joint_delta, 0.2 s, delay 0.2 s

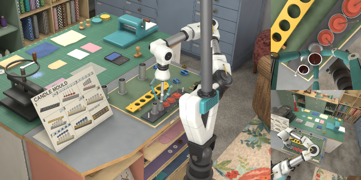R joints 127 48 -106 129 -71 82 67, 358 -112 948, 1 2 -100, -98 -17 -1, 32, tips 0 -24 199, 18 10 199, -19 11 199. Torso joints 256. Base. Camera -770 1438 2275, 54 -64 -55, -76 -65 1

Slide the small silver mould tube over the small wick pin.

R538477525425561546454520t500490500i511506500m490505500 T499 B500500500
